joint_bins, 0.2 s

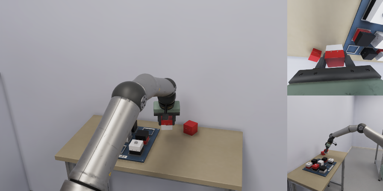R joints 11 52 7 61 4 46 -24, 784 -67 106, 37 9 -92, -25 97 0, 50. Torso joints 463. Base. Camera -368 -335 775, 87 28 -41, 29 -96 -4

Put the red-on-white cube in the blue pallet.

106 137 116 111 125 131 160 88 128 128 128 128
